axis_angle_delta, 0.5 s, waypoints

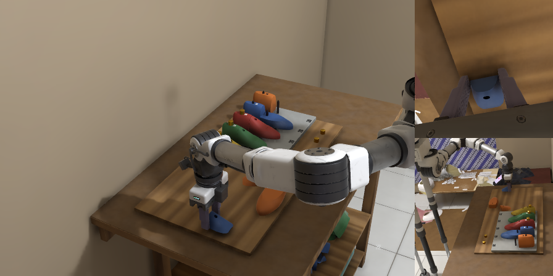R 695 176 37, 0 0 -100, -6 -100 0, 42. Base. Camera 199 1065 928, 41 -74 -54, -89 -46 -4

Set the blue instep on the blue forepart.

position: 2.4 -17.7 4.5; rotation: -0.39 0.91 -0.14 0.1; gripper: 3.1
base: 0.0 0.0 0.0
